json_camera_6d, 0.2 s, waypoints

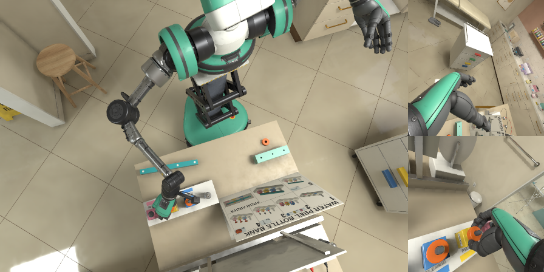R -144 306 940, 2 27 96, -50 84 -23, 27, tips 15 26 124, 24 68 125, 7 69 124, -9 41 57, -21 41 52. L 522 -272 663, 4 100 7, -88 7 -47, 96, tips 15 12 123, 21 -106 124, 4 -106 125, -13 -107 122, -28 -104 102. Base. Camera 1110, 0 -27 -96
{"right": {"position": [-0.144, 0.306, 0.940], "rotation": [0.865, 0.478, -0.151, -0.501, 0.836, -0.225], "gripper": 0.027, "thumb": [0.015, 0.026, 0.124], "index": [0.024, 0.068, 0.125], "middle": [0.007, 0.069, 0.124], "ring": [-0.009, 0.041, 0.057], "little": [-0.021, 0.041, 0.052]}, "left": {"position": [0.522, -0.272, 0.663], "rotation": [0.477, 0.046, -0.877, -0.878, 0.070, -0.474], "gripper": 0.096, "thumb": [0.015, 0.012, 0.123], "index": [0.021, -0.106, 0.124], "middle": [0.004, -0.106, 0.125], "ring": [-0.013, -0.107, 0.122], "little": [-0.028, -0.104, 0.102]}, "base": [0.000, 0.000, 0.000]}

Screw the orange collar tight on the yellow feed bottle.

{"right": {"position": [-0.144, 0.306, 0.941], "rotation": [0.643, 0.736, -0.213, -0.766, 0.618, -0.177], "gripper": 0.027, "thumb": [0.015, 0.025, 0.124], "index": [0.024, 0.069, 0.125], "middle": [0.007, 0.070, 0.124], "ring": [-0.009, 0.041, 0.058], "little": [-0.021, 0.040, 0.053]}, "left": {"position": [0.522, -0.271, 0.663], "rotation": [0.477, 0.043, -0.878, -0.878, 0.067, -0.473], "gripper": 0.096, "thumb": [0.015, 0.012, 0.123], "index": [0.021, -0.106, 0.124], "middle": [0.004, -0.106, 0.125], "ring": [-0.013, -0.107, 0.122], "little": [-0.028, -0.104, 0.102]}, "base": [0.000, 0.000, 0.000]}
